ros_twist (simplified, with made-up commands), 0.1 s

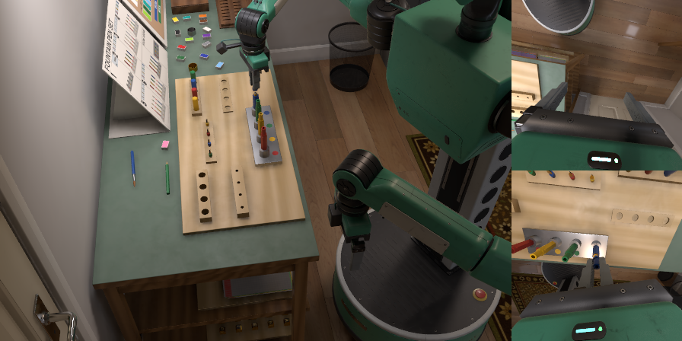R 354 -480 147, 0 0 -100, -16 -99 0, 11. L 531 179 244, 0 0 -100, 42 91 0, 110. Base. Camera 1037 690 1230, -34 -59 -73, -85 53 -4

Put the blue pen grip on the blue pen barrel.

right_twist: {linear: {x: 0.000, y: 0.000, z: 0.000}, angular: {x: 0.00, y: 0.00, z: 0.20}}
right_gripper: {position: 0.000}
left_twist: {linear: {x: 0.000, y: 0.000, z: 0.000}, angular: {x: 0.00, y: 0.00, z: 0.00}}
left_gripper: {position: 0.110}
cmd_vel: {linear: {x: 0.000, y: 0.000}, angular: {z: 0.00}}
